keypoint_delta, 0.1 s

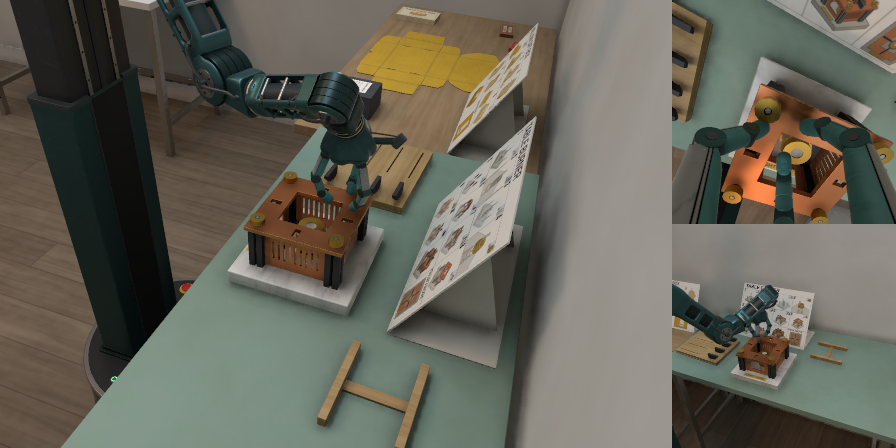R 51 625 879, 1 100 0, -44 0 -90, 41, tips 0 -28 152, 25 15 152, -25 15 153. Base. Camera 768, 3 62 78, 100 -5 0

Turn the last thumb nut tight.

R513501510501500504497500496t500497501i500500500m500500500 B500500500
